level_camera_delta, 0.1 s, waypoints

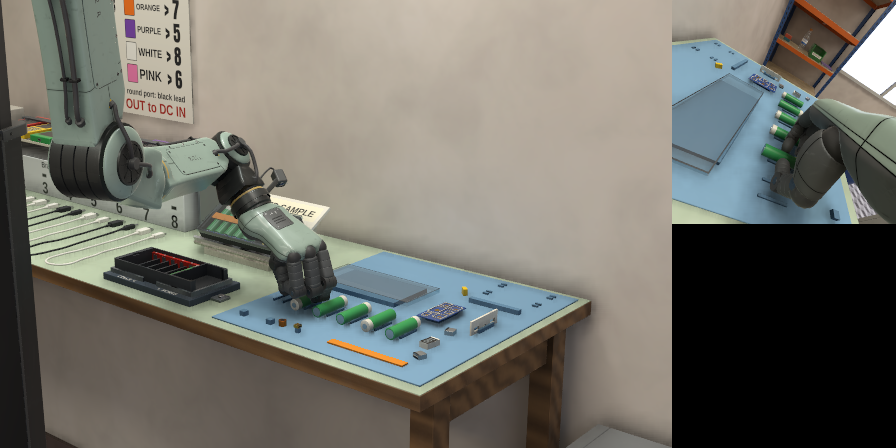R -45 590 1603, 16 99 0, 68 -11 -72, 4, tips 22 38 129, 24 70 131, 8 53 90, -13 48 80. Camera 596, 0 28 96, 100 0 0

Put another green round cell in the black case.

R500492500501500500496t501511496i502491495m500500493r500500494
